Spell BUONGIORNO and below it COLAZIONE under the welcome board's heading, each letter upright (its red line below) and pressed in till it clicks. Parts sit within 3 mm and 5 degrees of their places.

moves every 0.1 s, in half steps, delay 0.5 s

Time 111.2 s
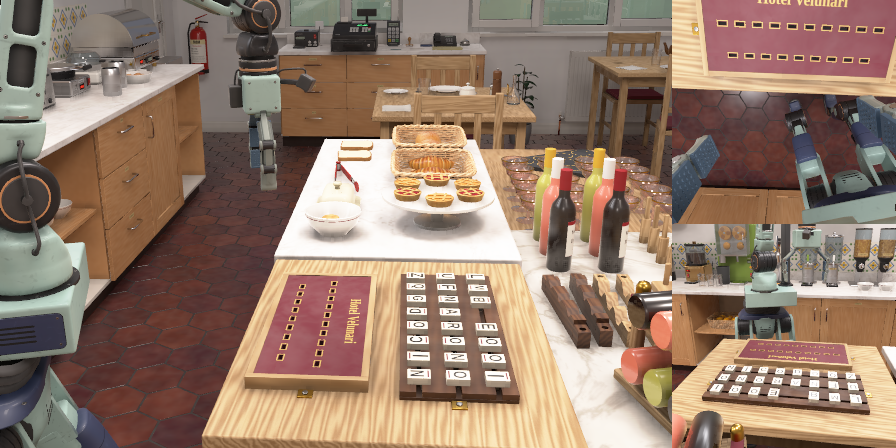C519 R465594575500600500522500403138e394494533

hold
B501502500
B505506500
B510513500
B515519500
B519525500
B523529501
B526532501
B527534500
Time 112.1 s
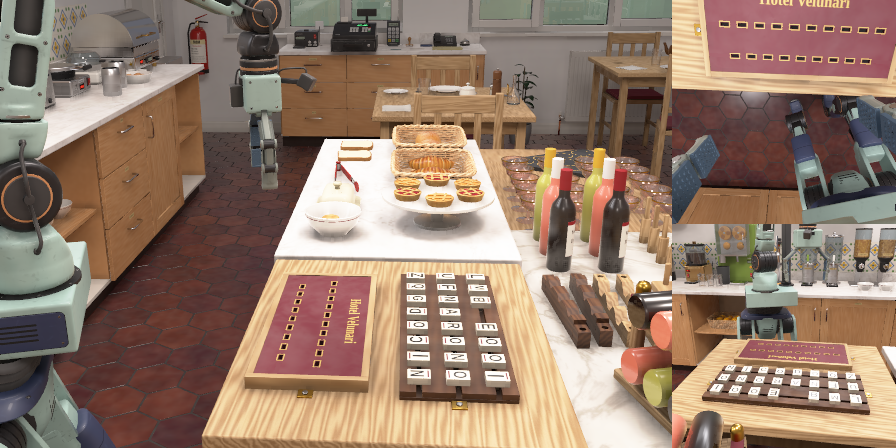C519 R466594577500600500522500403138e394494535

B527534500
B526533501
B525531501
B522529500
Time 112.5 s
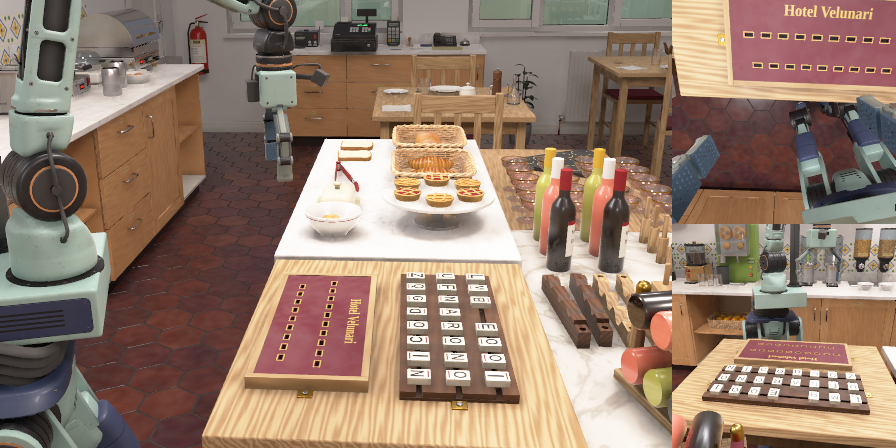C519 R473594592500600500523500403138e402494551

B519525500
B515520500
B511513500
B506507500
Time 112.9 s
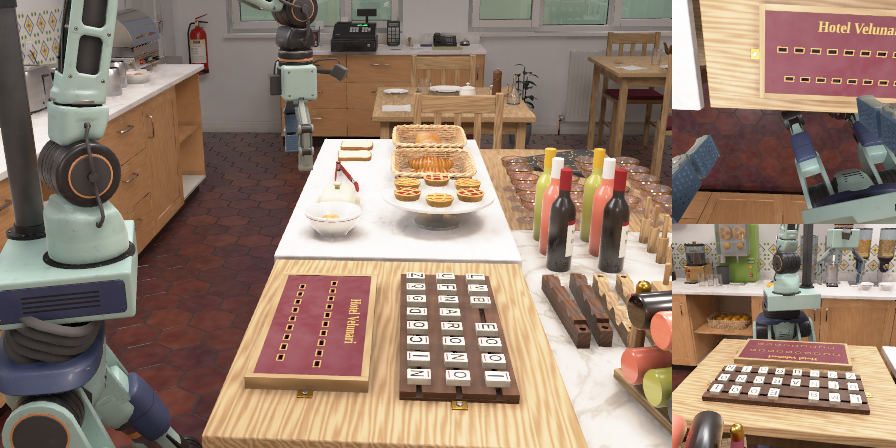C519 R481594609500600500523500403138e410494568

hold
hold
hold
hold
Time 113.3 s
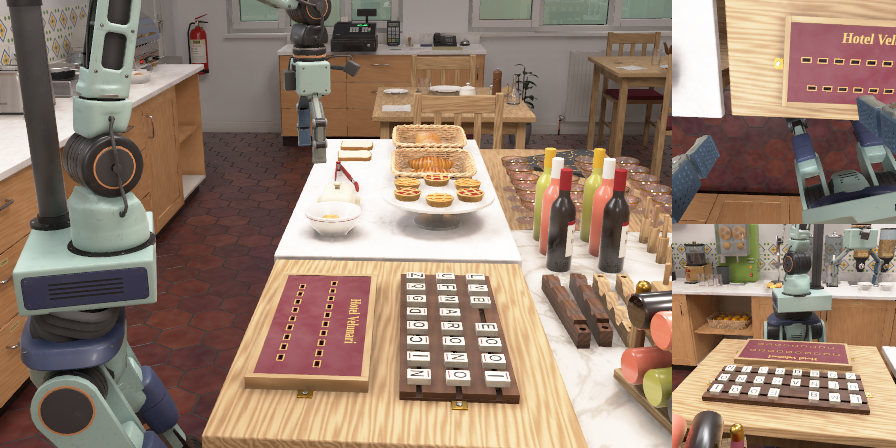C519 R486594619500600500523500403138e414494576

hold
R508502497500506500460
R519504491500514500460
R537512481500528500460
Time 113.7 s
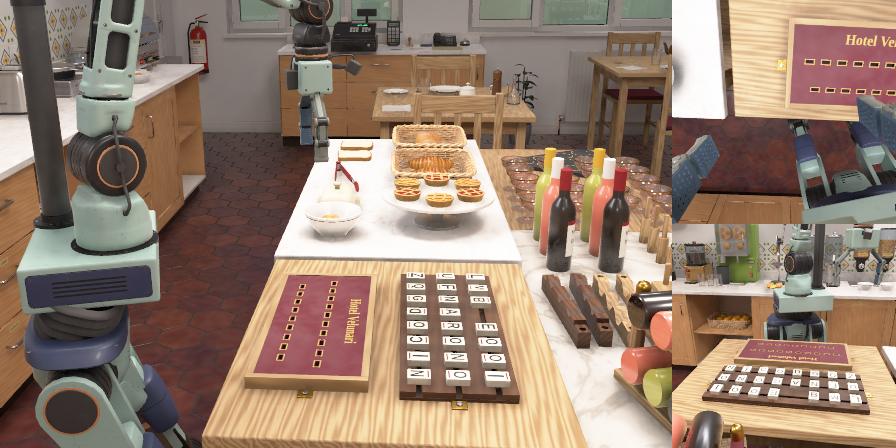C519 R486594620500600500523500403138e415494578

R552520473500540500460
R573532465500556500460
R589544459500570500460
R592552456500572500464
R593554454501572498500
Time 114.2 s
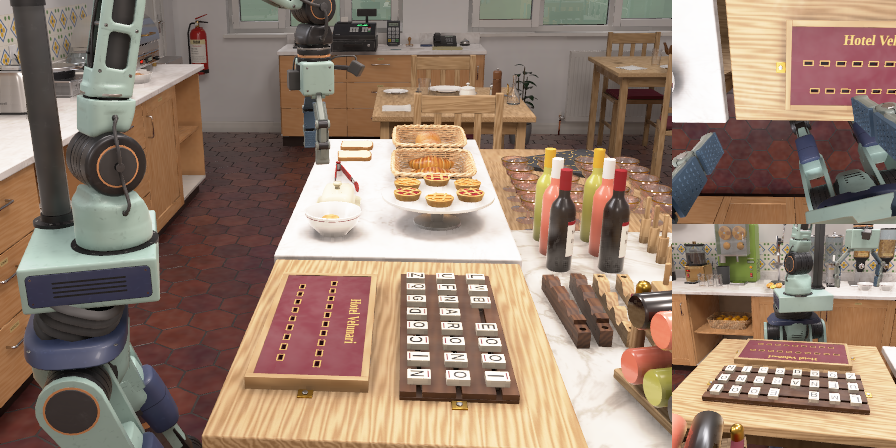C519 R488594619500600500518500402125e416495579

R593558454499572497500
R596562453499574497500
R595566455499574497500
R593568454501574498500
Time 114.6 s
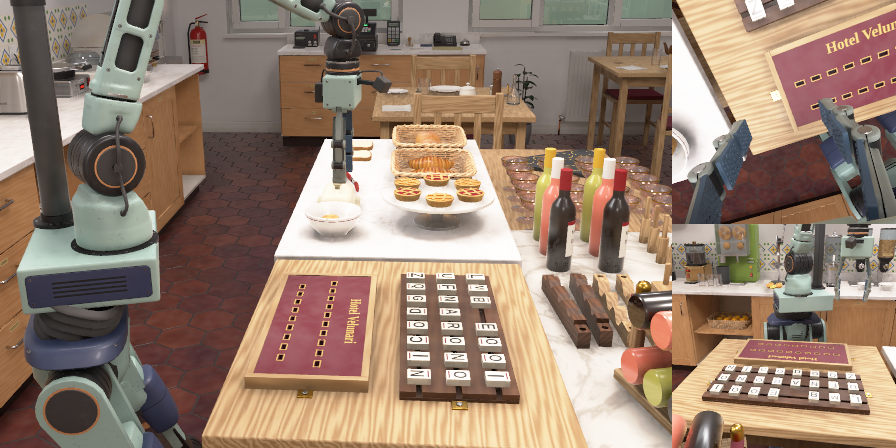C519 R503601612499600500477500403069e427498584

R595570455501574498500
R595572455499572497500
R597576456500562496500
R591574458500548496500
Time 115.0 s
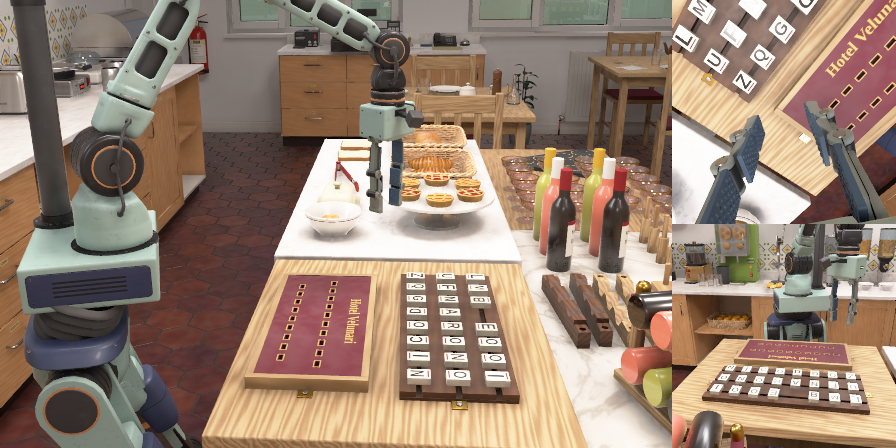C519 R523614601499600500429499430047e445508590

R579566461499534497500
R563554471501520498500
R543536482502510496500
R528522491
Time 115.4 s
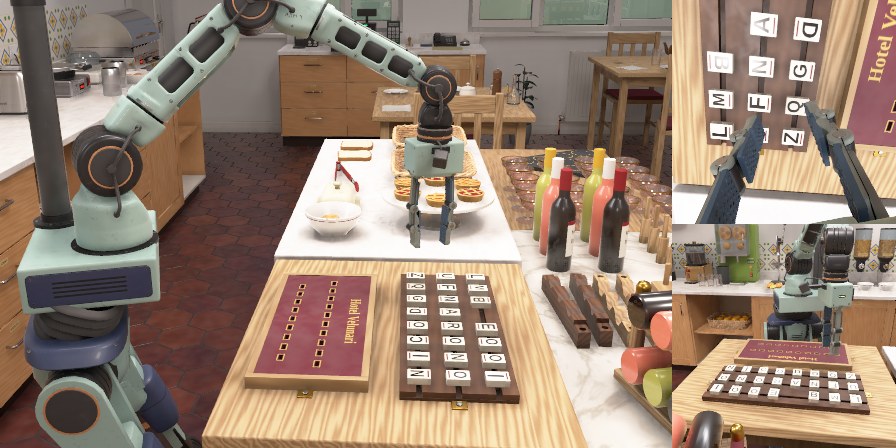C519 R546631590498600500401498484047e468529592

R514508498499500497500
R505504498
hold
hold
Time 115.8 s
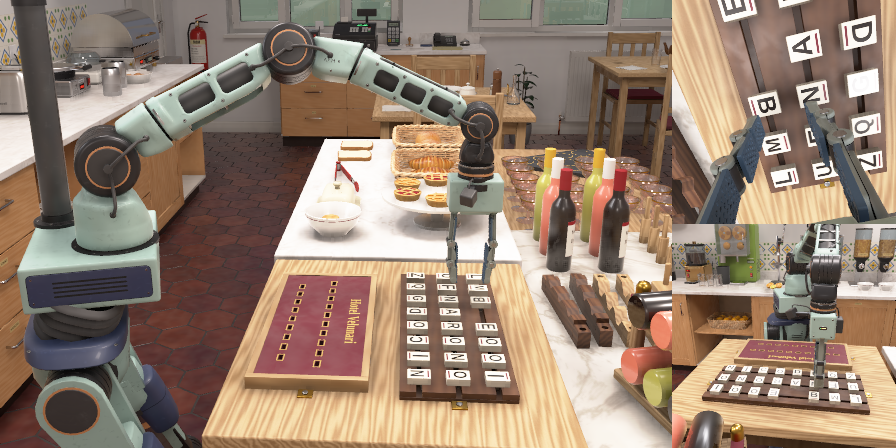C519 R562644582499600500400499507047e480547588

hold
R498510499
R497520497
R499526497
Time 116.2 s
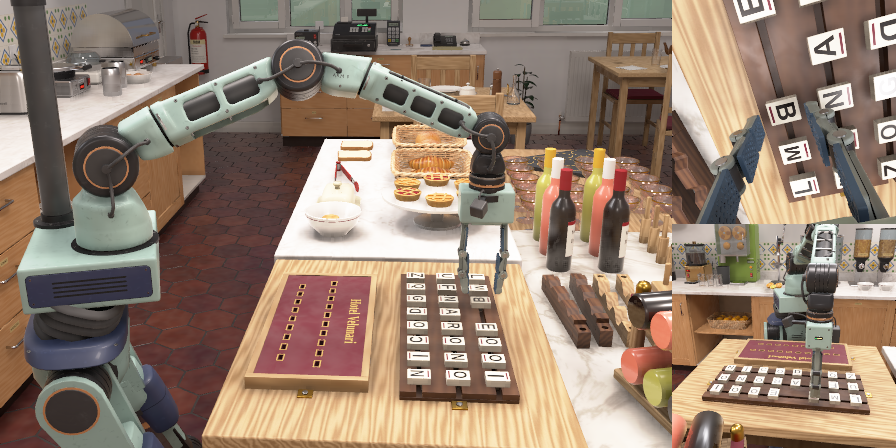C519 R565646581500600500400500508047e481549588

R501522498500502500500
R500516500
R500510500500500500479
R500506500
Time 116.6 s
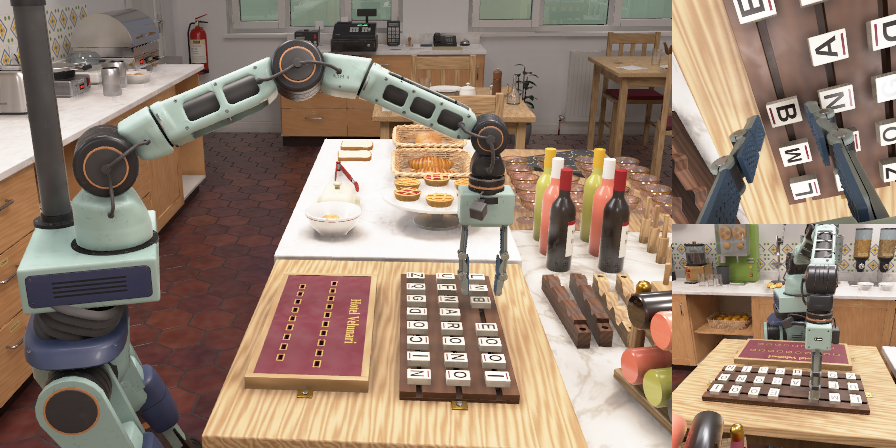C519 R564649580500600500400500508047e481549588

hold
hold
hold
hold
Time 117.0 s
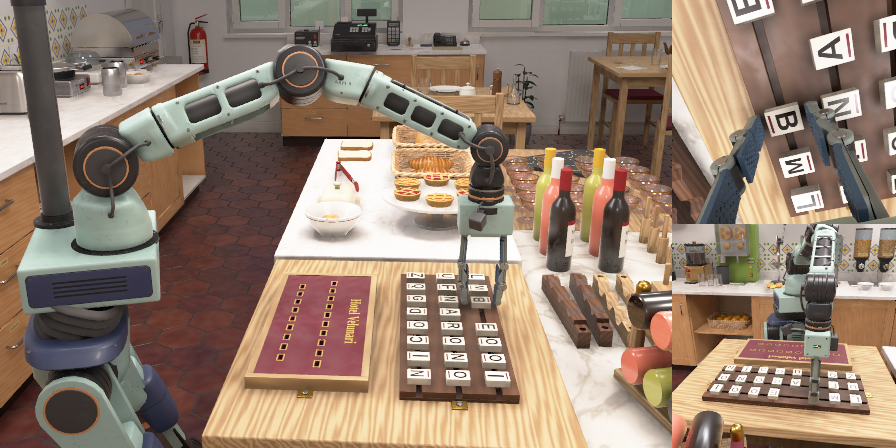C519 R564652580500600500400500509047e482551588

R500498500
R500486500
R499472502500498500500
R495462502500492500500
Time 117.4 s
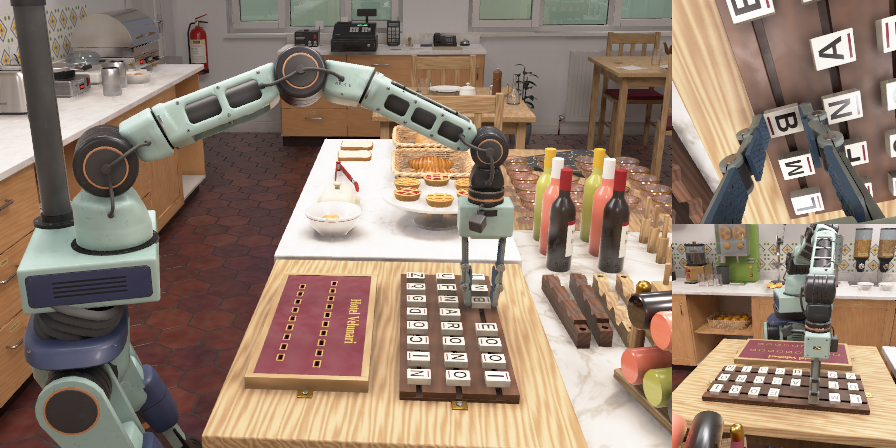C519 R564653580500600500400500508035e482551588

R488462503500482500500
R474468508500466500500
R464476512499448502500
R451484517499428502500
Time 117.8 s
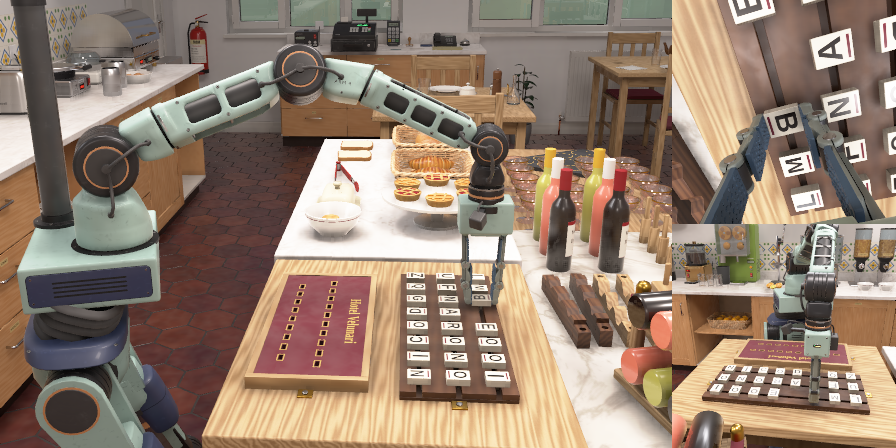C519 R564651580500600500400500508035e482551588

R440490521499414502500
R433496523499406502500
R433498523501404503500
R436500522501404503500
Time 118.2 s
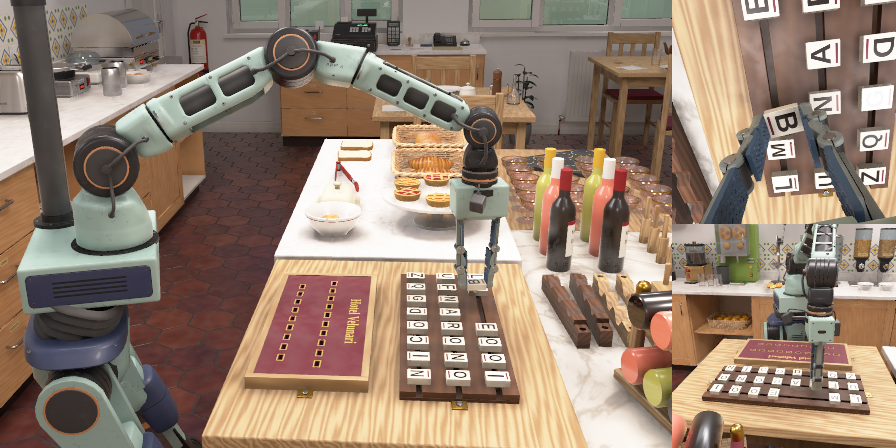C519 R559643582500600500402500482035e477541588

R438500520499406502500
R436500522499406502500
R433502523501404503500
R435500523501404503500
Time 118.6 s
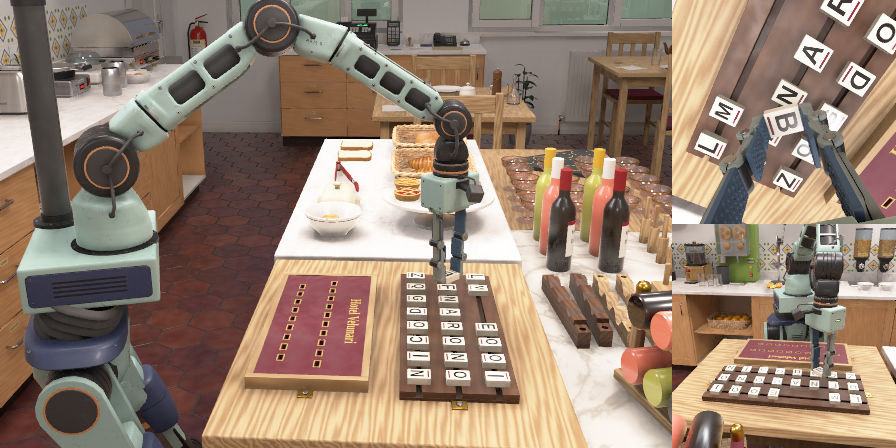C519 R547641587501600500429500430035e471531588

R435500523499404502500
R435500523499404502500
R435500523501404503500
R436500522501406503500
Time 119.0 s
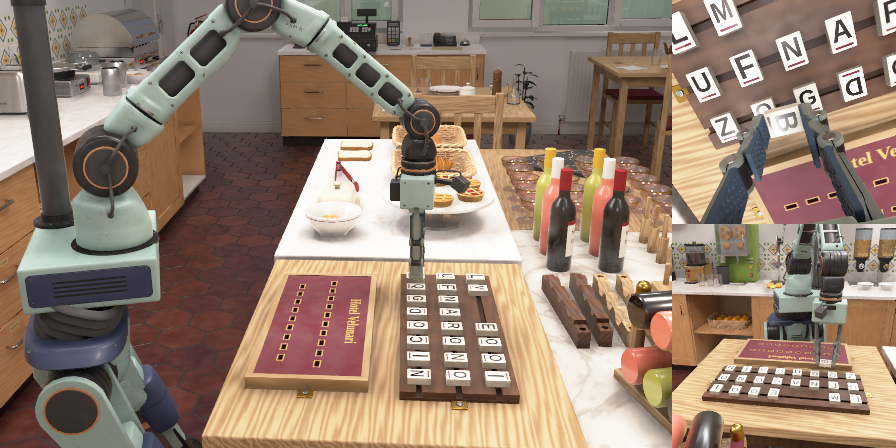C519 R531641592500600500502500400035e462519583

R436502522499408502500
R435504523500420500500
R437506524502434501500
R443512518501456503500
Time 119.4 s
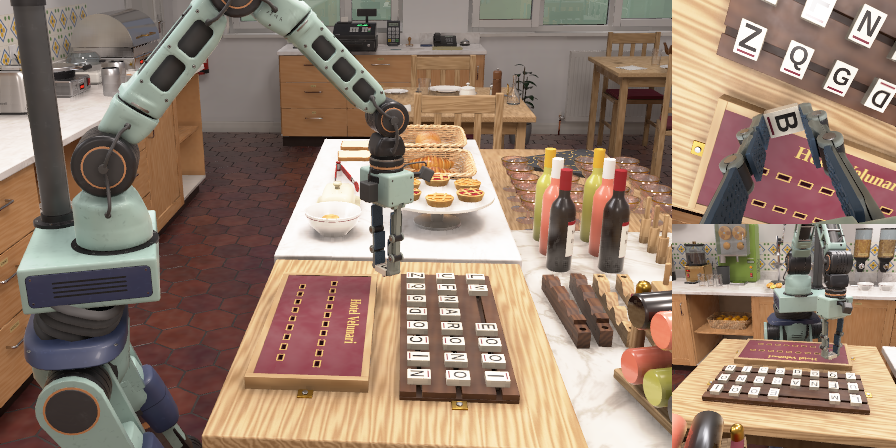C519 R519641597500600500562499421035e457514580

R457516513499474502500
R470522513499486502500
R481520507
R492516503
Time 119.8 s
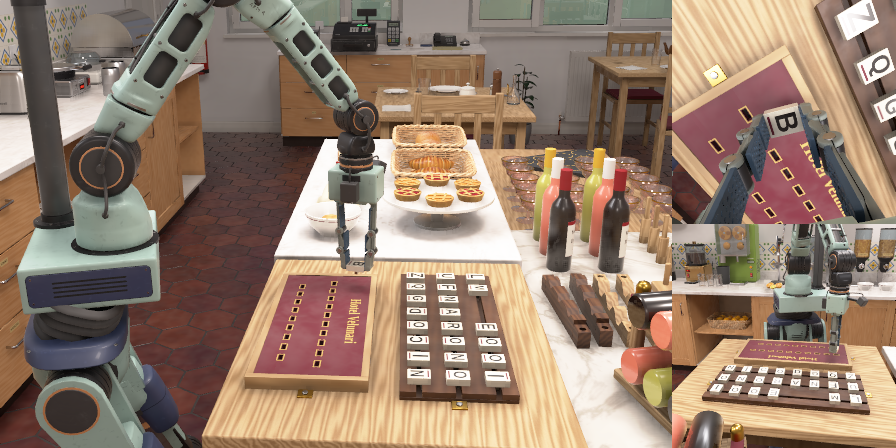C519 R505642602501600500597499474035e451509577

hold
R500502500501500498500
R500500500
hold
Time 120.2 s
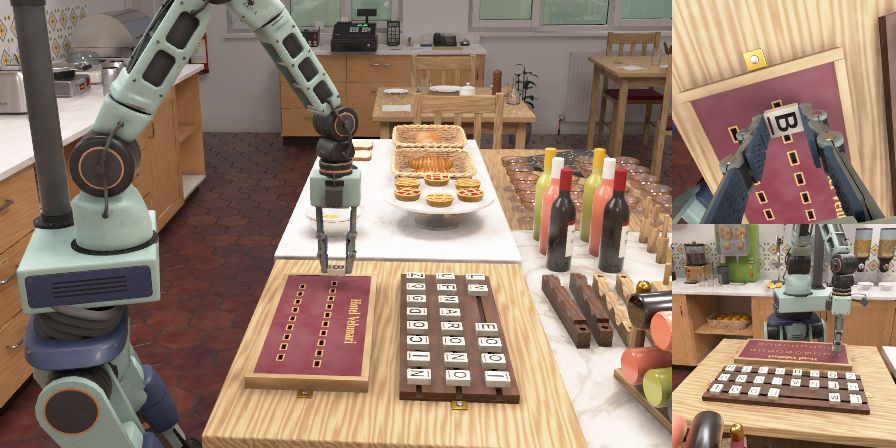C519 R496646605500600500600500492035e449508577

hold
R499504502500498500500
R498506504
R498510504
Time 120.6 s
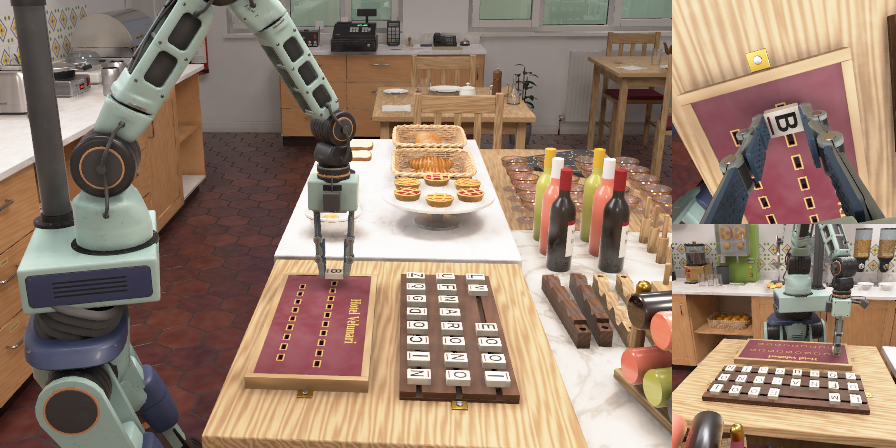C519 R496647606500600500600500492035e450508578

R500514500
R500516500
R500516500
R500518500
R500518500
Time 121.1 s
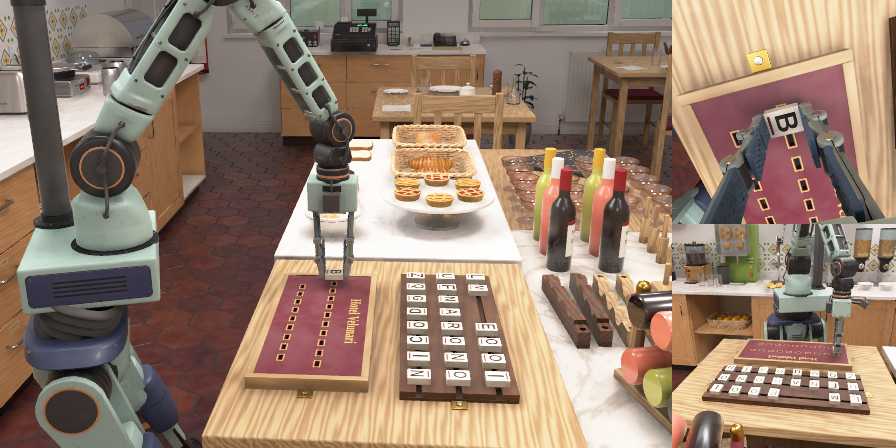C519 R495648606500600500600500493035e450508578

R502522501
R502526501
hold
hold
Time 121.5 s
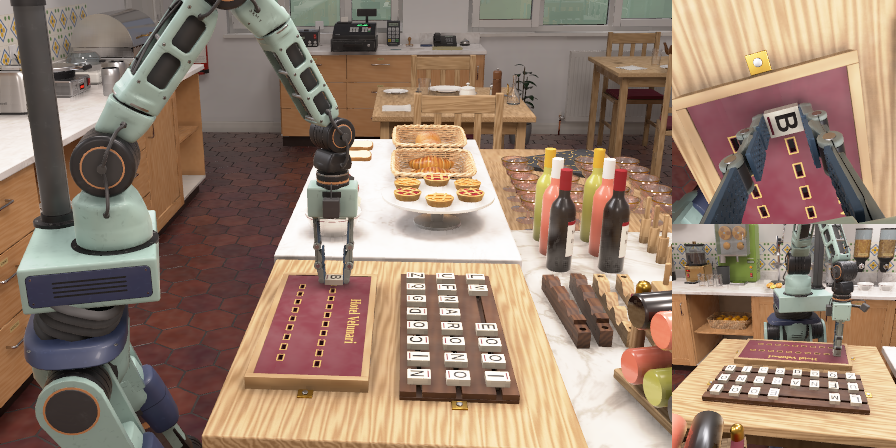C519 R495651606500600500600500493035e452510579

R502512501
R502498501
R500496500
hold
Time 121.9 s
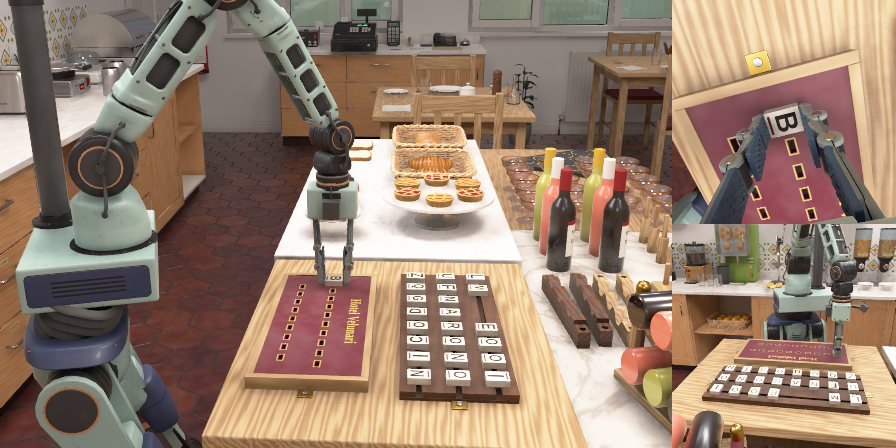C519 R495651606500600500600500493035e453510579

hold
R500500500500500500500
hold
hold
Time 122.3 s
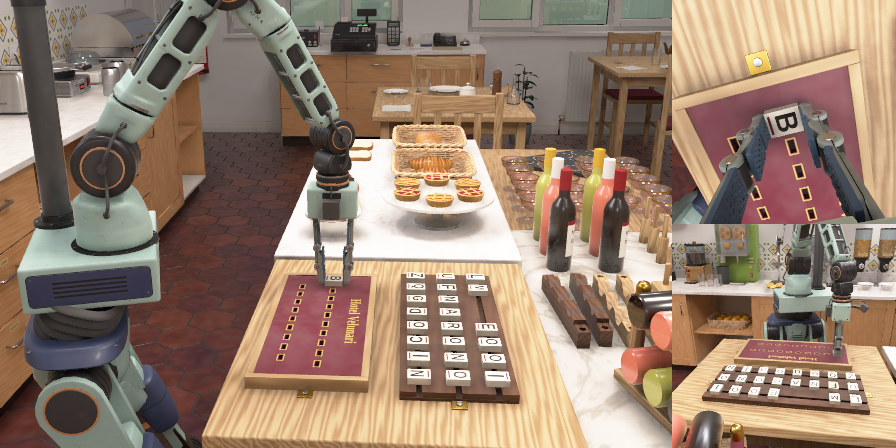C519 R495651606500600500600500493035e452510579

hold
R500500500500500500512
hold
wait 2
R500494500
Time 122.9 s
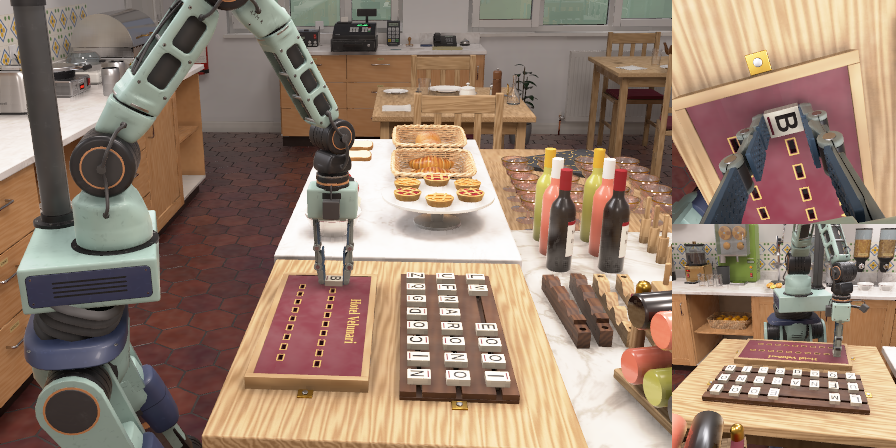C519 R495651606500600501600500493035e452510579

R500482500
R502470501
R511466500
R522470501
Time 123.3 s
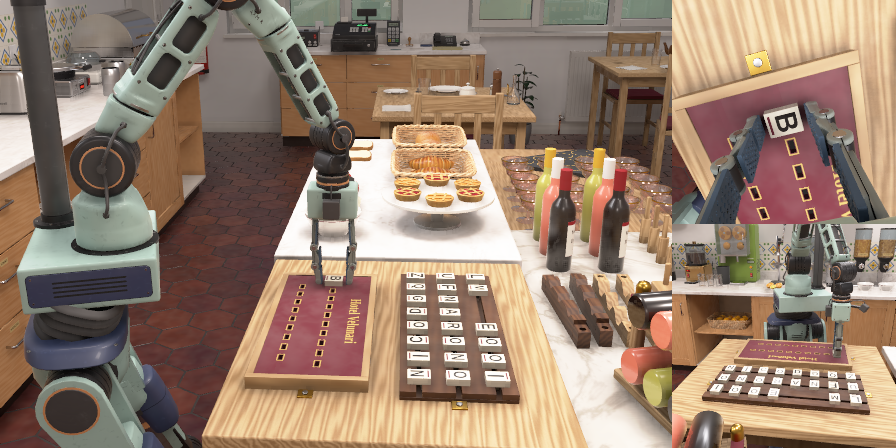C519 R495651606500600501600500493047e452510579

R540474503
R557482506
R574490507
R587496506
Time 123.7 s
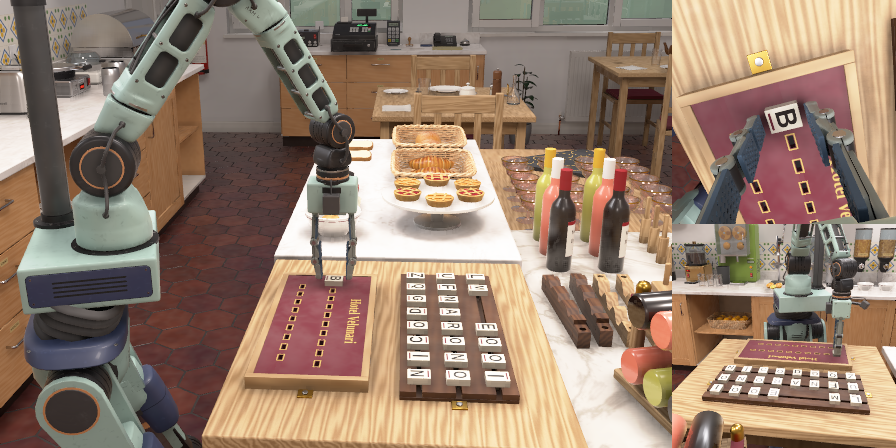C519 R495647606500600501600500493047e450508578

R592498506498500499500
R591500508
R590500510
R589502507
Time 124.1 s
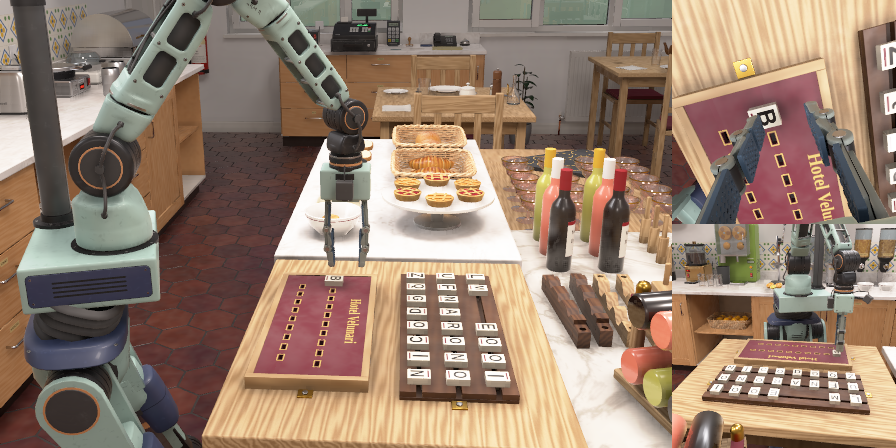C519 R503642607500600501600500493047e451509577

R592504506
R584508507
R572514506
R555518505
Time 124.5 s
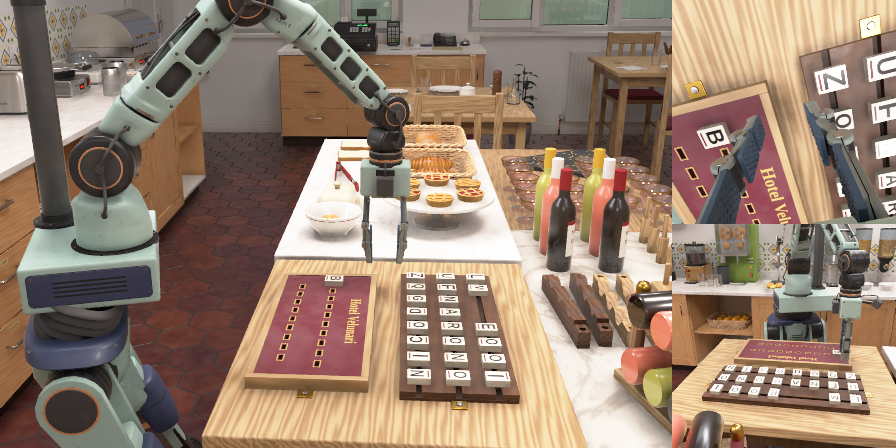C519 R525641608499600500600501493047e464520578

R536520503
R521516503
R510510502
hold
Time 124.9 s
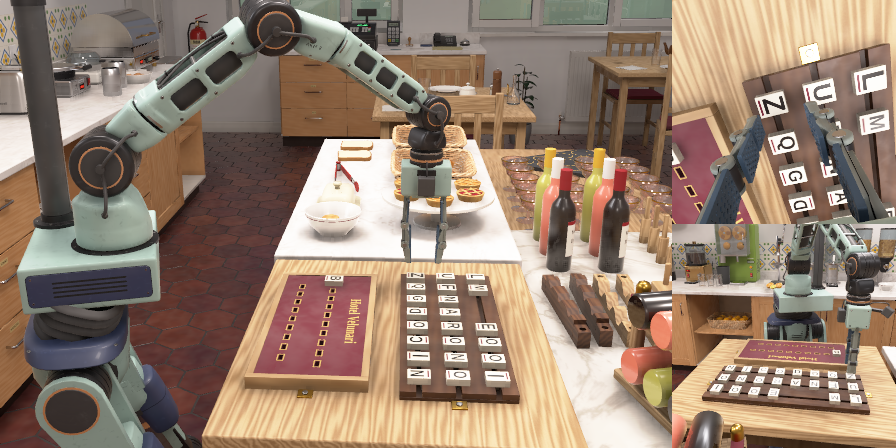C519 R544642609499600500600501492047e474533580

R500502500
hold
R500500500
hold
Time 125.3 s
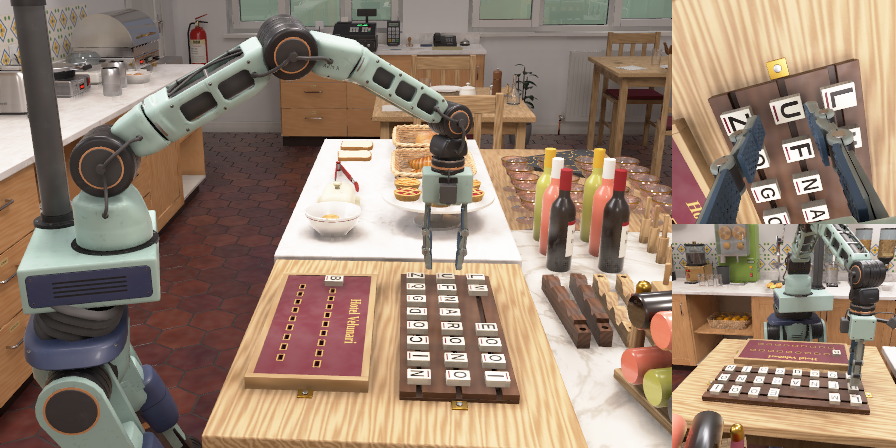C519 R551646610500600500600500492047e478539581

R500502500
R502512501
R502520501
R502524501
